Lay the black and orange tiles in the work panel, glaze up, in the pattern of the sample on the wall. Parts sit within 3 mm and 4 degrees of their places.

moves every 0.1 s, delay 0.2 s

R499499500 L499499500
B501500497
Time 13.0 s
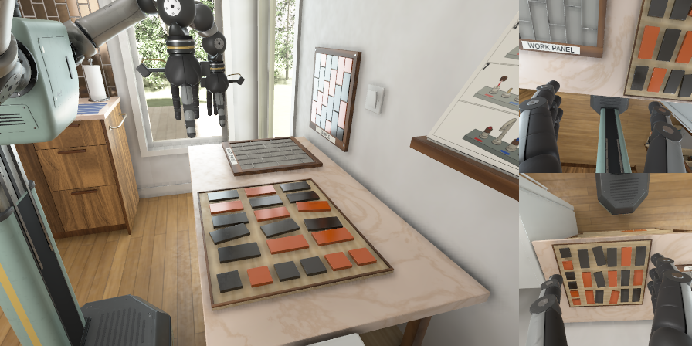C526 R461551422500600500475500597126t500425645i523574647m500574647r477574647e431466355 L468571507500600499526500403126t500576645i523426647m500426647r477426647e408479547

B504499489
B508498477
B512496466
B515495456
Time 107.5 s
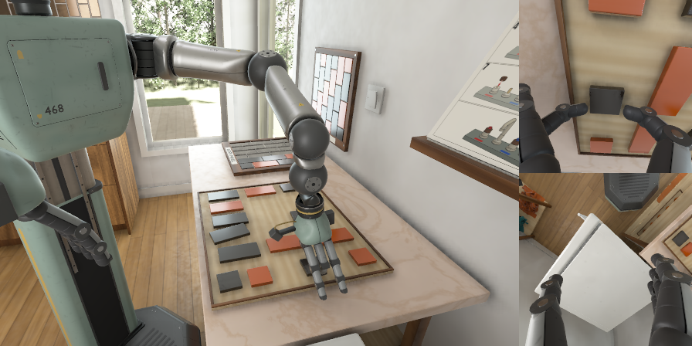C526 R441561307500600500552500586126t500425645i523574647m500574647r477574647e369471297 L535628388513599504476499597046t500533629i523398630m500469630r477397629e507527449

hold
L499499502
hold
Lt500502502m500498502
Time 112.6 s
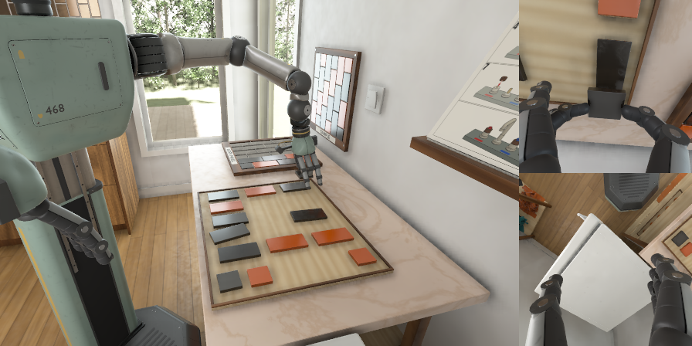C526 R442561307500600500552500586126t500425645i523574647m500574647r477574647e370471298 L542619494514599502476502597042t500531630i523417643m500471631r477422645e481520536

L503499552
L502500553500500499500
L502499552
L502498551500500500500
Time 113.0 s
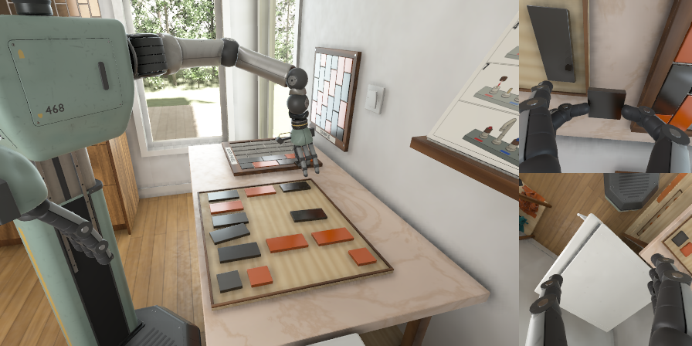C526 R442561307500600500552500586126t500425645i523574647m500574647r477574647e370471298 L544619517514599501476502597042t500531630i523418644m500471631r477422645e471522543

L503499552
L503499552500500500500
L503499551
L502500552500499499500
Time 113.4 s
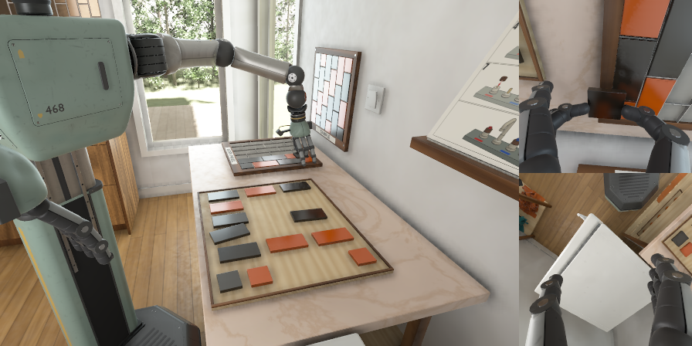C526 R442561307500600500552500586126t500425645i523574647m500574647r477574647e370471298 L546619540514599501476503597042t500531630i523418644m500471631r477422645e467522546

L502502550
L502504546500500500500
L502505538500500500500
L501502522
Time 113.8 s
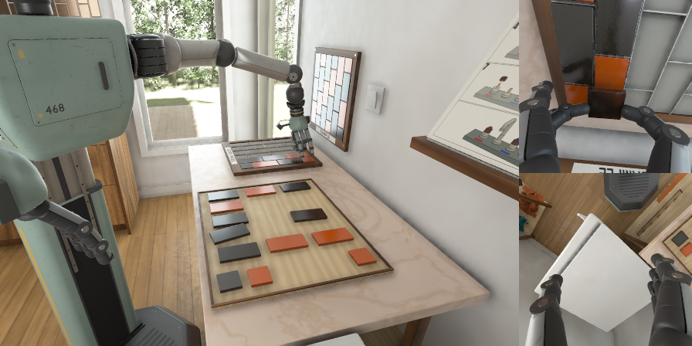C526 R442561307500600500552500586126t500425645i523574647m500574647r477574647e370471298 L547620562514599500476503597042t500531630i523418644m500471631r477422645e470522544

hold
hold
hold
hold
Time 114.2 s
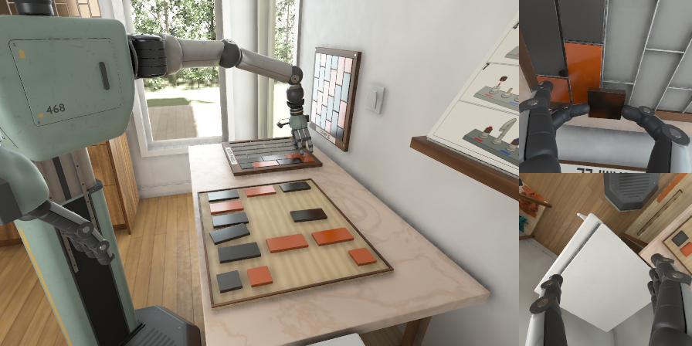C526 R442561307500600500552500586126t500425645i523574647m500574647r477574647e370471298 L548621567514599500476503597042t500531630i523418644m500471631r477422645e472523543

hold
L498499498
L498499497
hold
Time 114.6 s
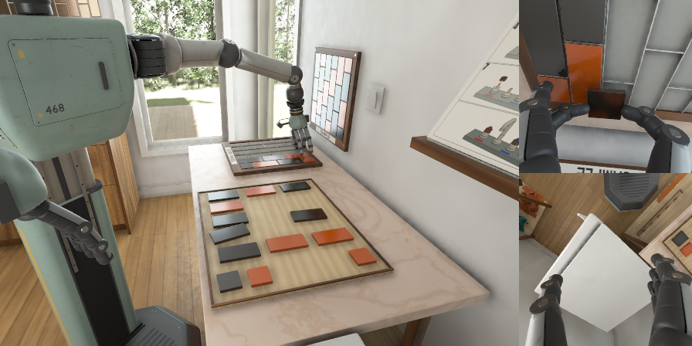C526 R442561307500600500552500586126t500425645i523574647m500574647r477574647e370471298 L548621567514599501475503597042t500531630i523418644m500471631r477422645e472523543

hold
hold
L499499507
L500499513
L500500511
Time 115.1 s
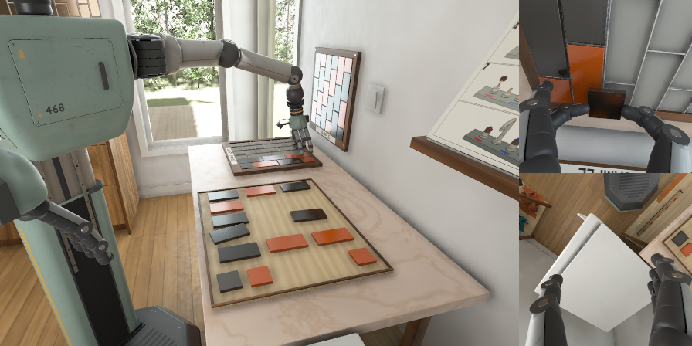C526 R442561307500600500552500586126t500425645i523574647m500574647r477574647e370471298 L548621567515599501475503597042t500531630i523418644m500471631r477422645e472523543

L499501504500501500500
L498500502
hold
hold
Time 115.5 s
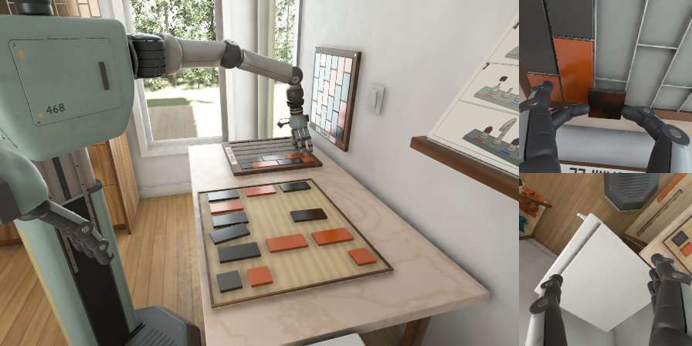C526 R442561307500600500552500586126t500425645i523574647m500574647r477574647e370471298 L548622571514599500476503597042t500531630i523418644m500471631r477422645e474523541

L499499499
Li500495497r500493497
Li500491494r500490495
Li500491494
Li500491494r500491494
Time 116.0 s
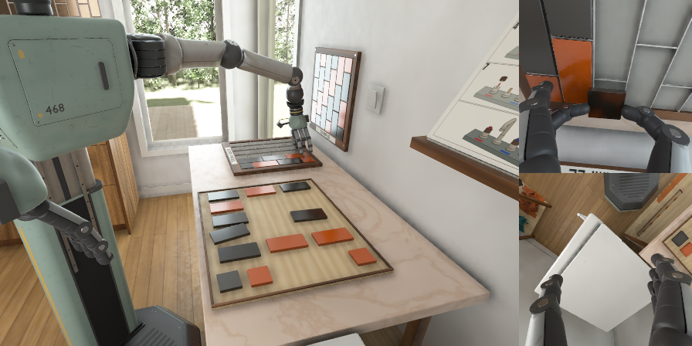C526 R442561307500600500552500586126t500425645i523574647m500574647r477574647e370471298 L548622571514599500476503597042t500531630i523417643m500471631r477419644e474523541

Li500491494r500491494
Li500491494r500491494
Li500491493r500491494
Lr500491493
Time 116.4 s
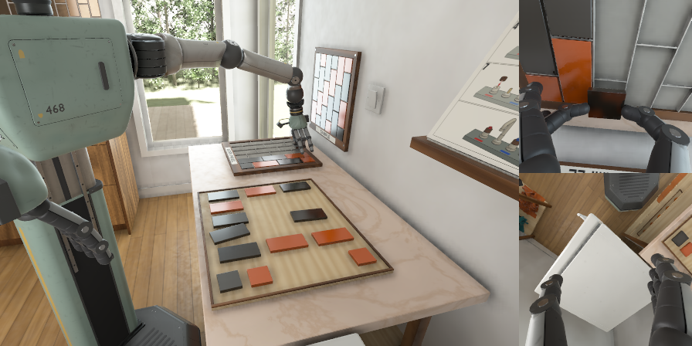C526 R442561307500600500552500586126t500425645i523574647m500574647r477574647e370471298 L548622571514599500476503597042t500531630i523405635m500471631r477408637e474523541

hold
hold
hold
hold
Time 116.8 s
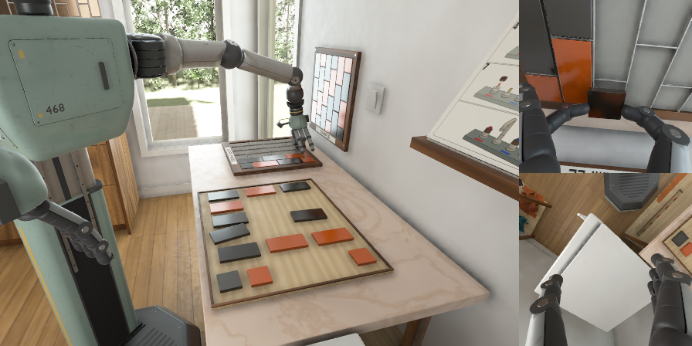C526 R442561307500600500552500586126t500425645i523574647m500574647r477574647e370471298 L548622571514599500476503597042t500531630i523400632m500471631r477399630e474523541

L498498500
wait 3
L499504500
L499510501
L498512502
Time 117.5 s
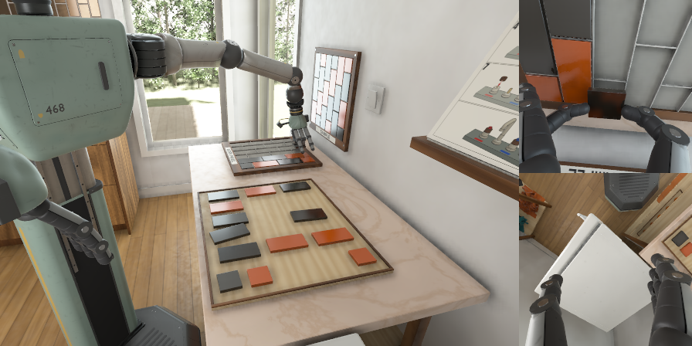C526 R442561307500600500552500586126t500425645i523574647m500574647r477574647e370471298 L548622571514599500476503597042t500531630i523400632m500471631r477398629e475523541

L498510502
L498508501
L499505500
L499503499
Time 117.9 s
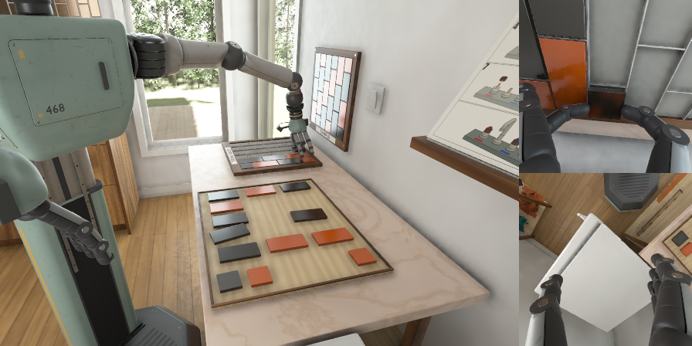C526 R442561307500600500552500586126t500425645i523574647m500574647r477574647e370471298 L548628572514599500476503597042t500531630i523400632m500471631r477398629e476525540

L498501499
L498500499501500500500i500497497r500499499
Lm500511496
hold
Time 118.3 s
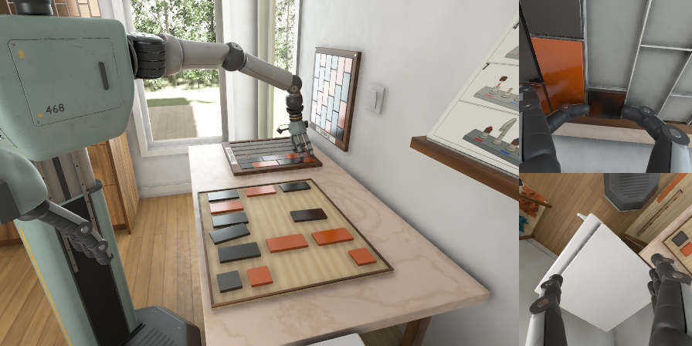C526 R442561307500600500552500586126t500425645i523574647m500574647r477574647e370471298 L548629572515599500476503597042t500531630i523400632m500471631r477398629e477525539

Li500497497
Lt500492497i500498499m500509497
Lt500497499i500499499m500503499
Lt500501500i500501500m500501500
Li500501501m500499500
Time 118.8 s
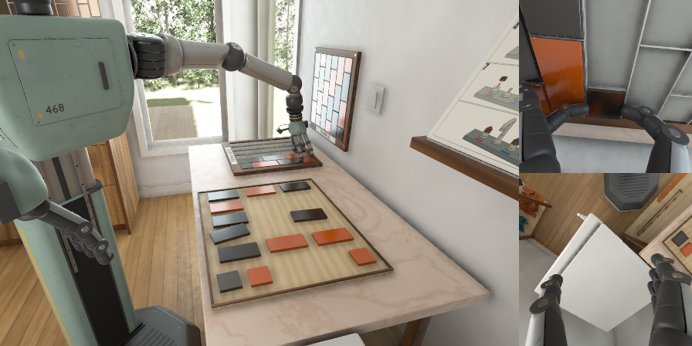C526 R442561307500600500552500586126t500425645i523574647m500574647r477574647e370471298 L548629572514599501476503597042t500530630i523399631m500470631r477397628e477525539

Lt500502500
Lt500502500m500498500
Lt500503500m500496501
Lt500503500i500502501
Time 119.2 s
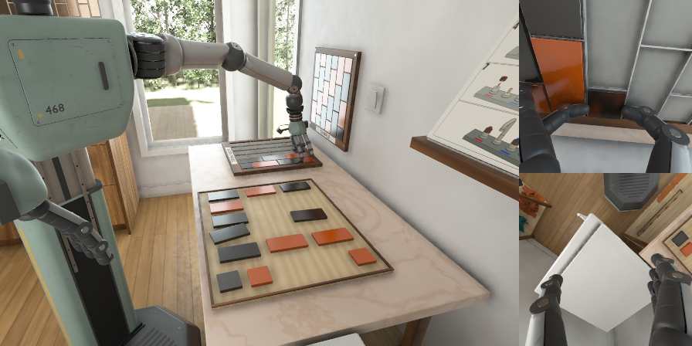C526 R442561307500600500552500586126t500425645i523574647m500574647r477574647e370471298 L548629572514599501476503597043t500531629i523399631m500471631r477397628e477525539

Lt500503500m500496501
Li500502502m500496501
L499498500t500501500
L499493500i500501501m500496501
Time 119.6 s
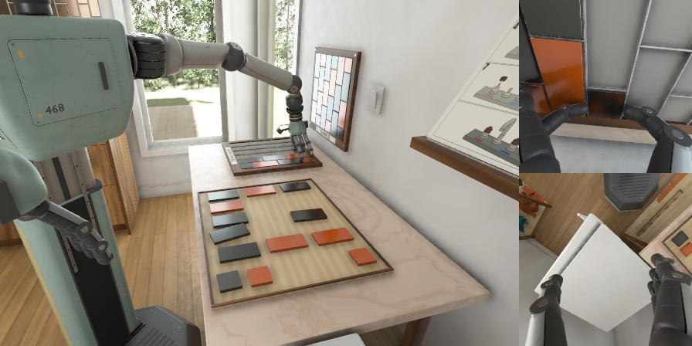C526 R442561307500600500552500586126t500425645i523574647m500574647r477574647e370471298 L548629572514599501476503597047t500534629i523399631m500469630r477397628e477525539

L499487499i500503502m500496501
L498480496i500499500m500501500
L497477491t500499500i500496497
L495482481500500501500i500495496m500503499r500500501
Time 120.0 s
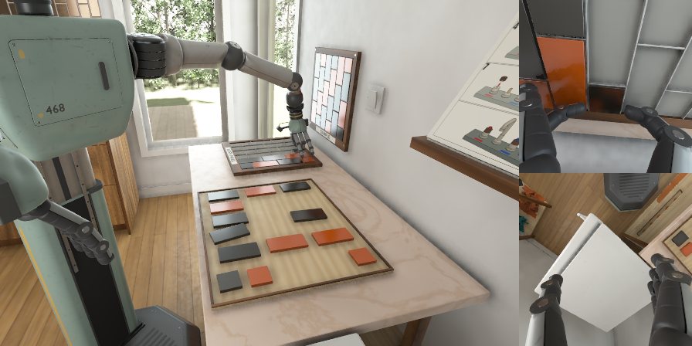C526 R442561307500600500552500586126t500425645i523574647m500574647r477574647e370471298 L548624571514599501476502597051t500535629i523403635m500465631r477397628e475524541

L494490471i500496497
L493496460500501501500i500498498
L491498454m500501500
L490498450500500501500
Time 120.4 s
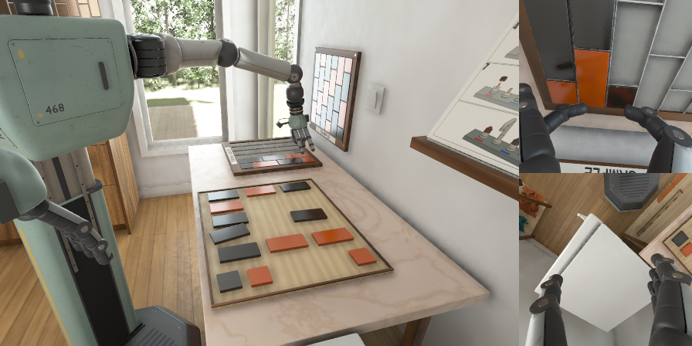C526 R442561307500600500552500586126t500425645i523574647m500574647r477574647e370471298 L546620560513599501477502597048t500534629i523398630m500468631r477398629e469522545

L490498449500500502500
L489499447
L490499447499500501500
L490499448499500501500
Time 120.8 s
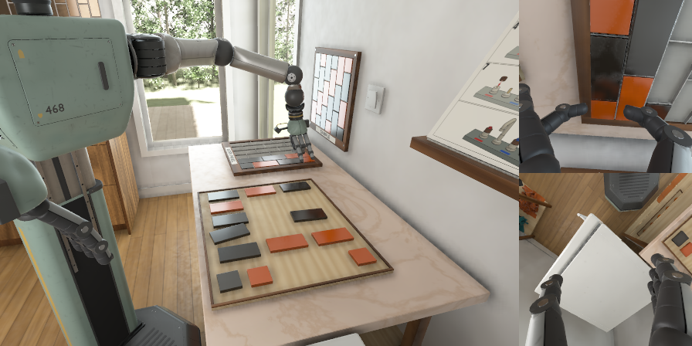C526 R442561307500600500552500586126t500425645i523574647m500574647r477574647e370471298 L542620537511599502477501597047t500534629i523398629m500469631r477399630e467521546

L489499446499501502500
L489499447
L490499448500500501500
L490499448500500502500
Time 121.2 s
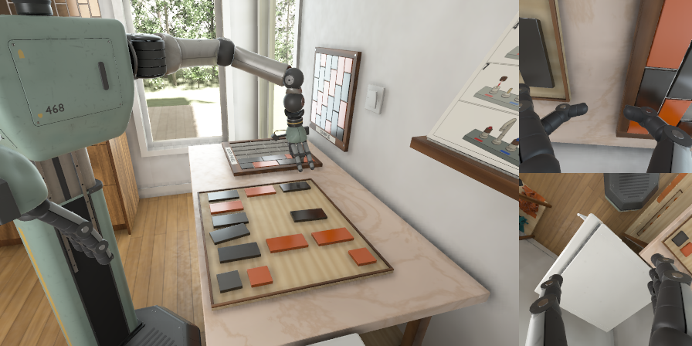C526 R442561307500600500552500586126t500425645i523574647m500574647r477574647e370471298 L538620515509600501477501597047t500534629i523398629m500469631r477399630e471522544

L490499446
Re501500500 L490499446e525498480
L490499448500500502500
L491498448
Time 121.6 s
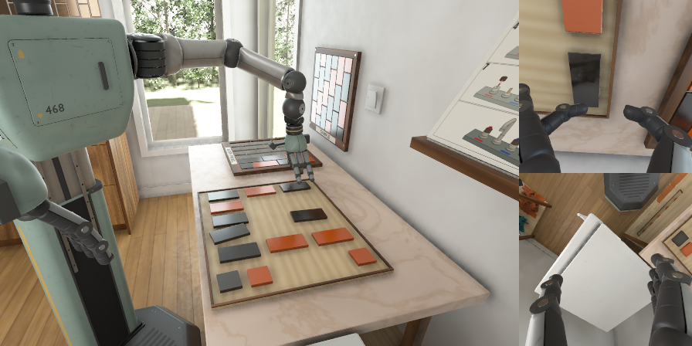C526 R442561307500600500552500586126t500425645i523574647m500574647r477574647e370471298 L534620491507600501477501597047t500534629i523398629m500469631r477399630e480522537

L488500448499501502500
L489499447
L490499448499500501500
L490499448500500502500
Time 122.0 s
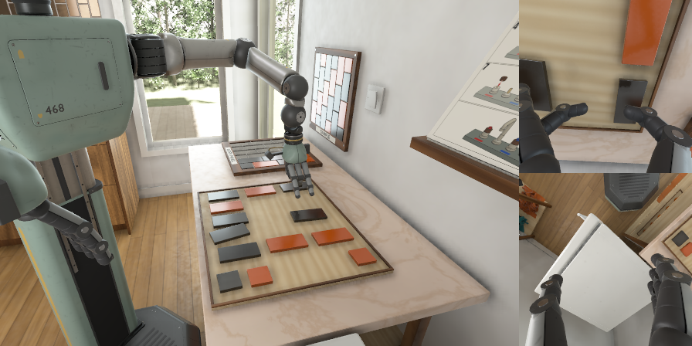C526 R442561307500600500552500586126t500425645i523574647m500574647r477574647e370471298 L530620469505600501478501598047t500534629i523398629m500469631r477399630e491522525

L489499447e527499457
L490501447500501501500e524499456
L490503447499501501500
L490507447499500502500
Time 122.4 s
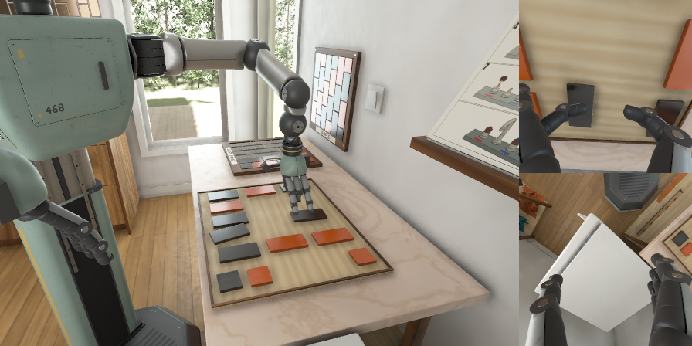C526 R442561307500600500552500586126t500425645i523574647m500574647r477574647e370471298 L527620446503600501478500598047t500534629i523398629m500469631r477399630e501522508

L490509447
L490510450500500501500
L490509454
L492507462499500501500e505505463
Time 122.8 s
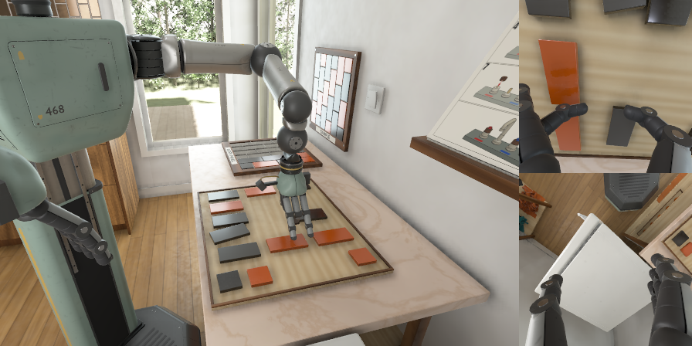C526 R442561307500600500552500586126t500425645i523574647m500574647r477574647e369471298 L523625423501600501478499598047t500534629i523398629m500469631r477399630e508525488

L494505473e503502471
L496502484
L498500494
L499499498
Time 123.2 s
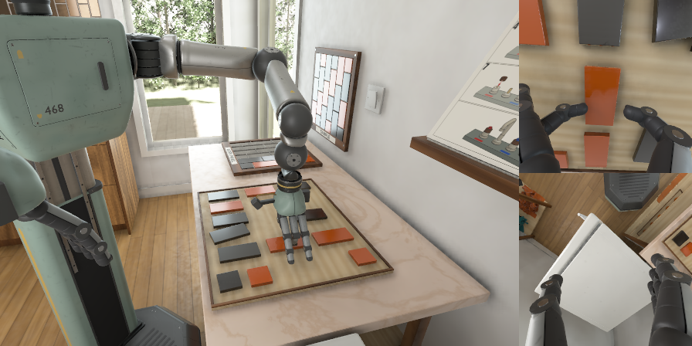C526 R441561307500600500552500586126t500425645i523574647m500574647r477574647e369471298 L520627410500600501478499598047t500534629i523398629m500469631r477399630e509527476

hold
hold
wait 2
L500500502
hold
